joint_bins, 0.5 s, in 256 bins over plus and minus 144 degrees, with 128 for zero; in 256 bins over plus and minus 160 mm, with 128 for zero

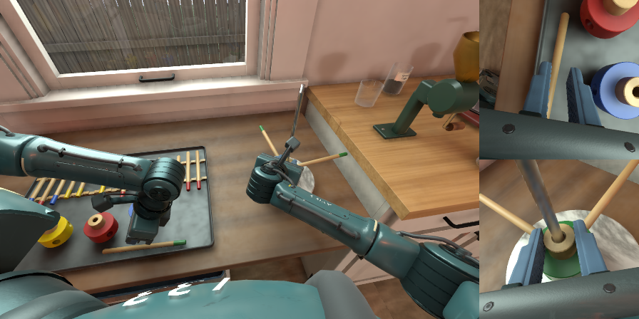R joints 53 -1 -82 78 -10 -84 -92, 568 61 103, 88 -11 -47, -13 -99 -1, 30. L joints 67 66 -98 133 67 -107 9, 239 337 79, -25 47 -85, 88 47 0, 18. Torso joints 424. Base. Head 21 45. Camera 105 29 554, 66 25 -71, 36 -93 0

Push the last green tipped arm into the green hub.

128 128 128 128 128 128 128 47 125 127 126 125 124 131 128 42 128 128 128 128 128 128
